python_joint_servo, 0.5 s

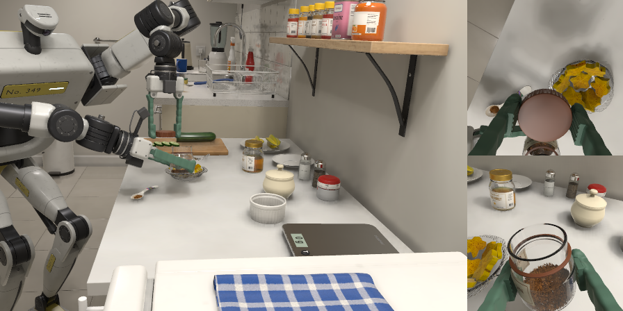R joints 132 23 -101 94 -13 -8 -102, 741 104 844, 41 81 -41, 91 -34 24, 61. L joints 166 22 -108 97 -76 29 141, 628 144 909, 7 -9 -99, 42 91 -5, 58. Torso joints 192. Camera 1510 -702 1188, -57 77 -27, 79 61 4
right.servo_j([2.304, 0.403, -1.771, 1.647, -0.231, -0.132, -1.778])
right.gripper.move(0.061)
left.servo_j([2.906, 0.381, -1.886, 1.690, -1.318, 0.509, 2.453])
left.gripper.move(0.058)
torso.move(0.192)

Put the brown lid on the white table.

right.servo_j([2.403, 0.419, -1.843, 1.778, -0.287, -0.375, -1.943])
right.gripper.move(0.052)
left.servo_j([2.911, 0.400, -1.942, 1.817, -1.252, 0.505, 1.744])
left.gripper.move(0.049)
